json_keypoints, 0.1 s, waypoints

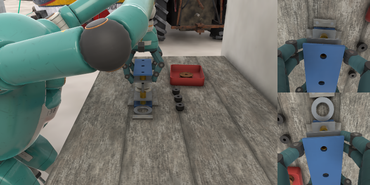R 451 -45 98, -1 1 -100, -100 -1 1, 52, tips 0 -35 145, 12 35 146, -12 35 146. L 449 70 97, -1 0 -100, 100 3 -1, 52, tips 0 35 145, 12 -35 147, -12 -35 147. Base. Camera 476 -784 385, -5 91 -42, 100 4 -2
{"right": {"points": [452.4, -46.5, 218.1, 487.6, -44.9, 97.8, 415.3, -45.9, 98.4], "thumb": [0.0, -34.8, 145.3], "index": [11.5, 34.5, 146.5], "middle": [-11.5, 34.7, 146.3]}, "left": {"points": [450.7, 70.2, 217.3, 485.3, 70.8, 96.8, 413.1, 68.9, 97.7], "thumb": [0.0, 34.6, 145.0], "index": [11.5, -34.8, 146.6], "middle": [-11.5, -34.8, 146.6]}, "base": [0.0, 0.0, 0.000]}

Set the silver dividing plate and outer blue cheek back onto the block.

{"right": {"points": [451.0, -45.0, 210.5, 479.6, -44.0, 90.5, 422.2, -45.3, 90.5], "thumb": [0.0, -14.0, 140.2], "index": [11.5, 18.0, 143.3], "middle": [-11.5, 18.8, 143.3]}, "left": {"points": [449.8, 70.5, 210.9, 477.9, 70.4, 90.8, 420.6, 68.8, 91.1], "thumb": [0.0, 14.1, 140.0], "index": [11.5, -18.8, 143.5], "middle": [-11.5, -18.0, 143.4]}, "base": [-0.5, -0.2, 0.000]}
